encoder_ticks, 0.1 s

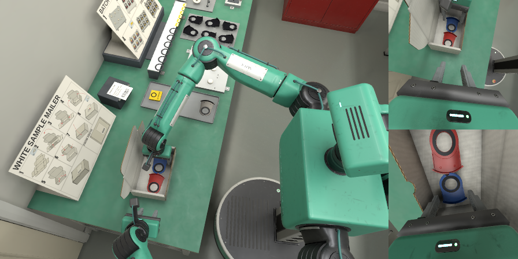R joints 93 27 -114 93 92 -67 -22, 599 -109 36, -1 1 -100, 100 -5 -1, 73. L joints 100 48 -106 103 119 -55 -48, 581 141 179, -2 -56 -83, -100 3 1, 39. Torso joints 617. Base. Camera 426 306 1143, 3 -47 -88, -99 -11 2
3110,2353,748,3110,3095,1290,1802,73,3180,2599,841,3220,3407,1422,1499,39,617,0,0,2048

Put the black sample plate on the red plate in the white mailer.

3161,2375,760,3144,3133,1256,1799,73,3181,2599,841,3221,3406,1423,1499,39,617,0,0,2048
